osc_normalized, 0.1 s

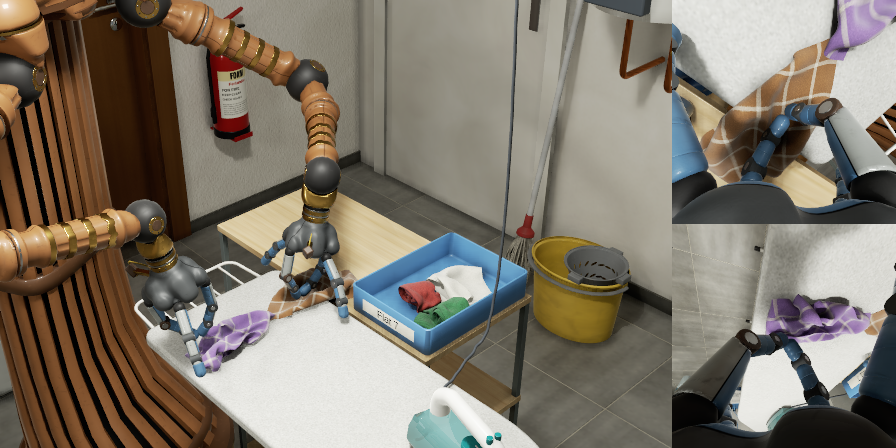R 438 -268 957, 21 14 -97, 81 53 25, 0, tips 0 -5 176, 146 0 157, 3 9 177, -146 0 157. L 548 20 892, -12 -22 -97, -46 -85 25, 0, tips 0 15 177, 139 0 161, 0 -3 173, -140 0 160. Base. Camera 1268 -1576 2124, -32 80 -52, 93 36 -2

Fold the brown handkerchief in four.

[0.030, 0.074, 0.014, 0.005, -0.007, -0.012, 1.00, 0.000, 0.000, 0.000, 0.000, 0.000, 0.000, 0.000, 0.000, 0.000, 0.000, 0.000, 0.000, 0.000, 0.000, 0.000, 0.000, 0.000, 0.000, 0.93, 0.000, -0.020, 0.011, 0.000, 0.000, 0.000, 0.000, 0.000, 0.000, 0.000, 0.000, 0.000, 0.000, 0.001, 0.001]
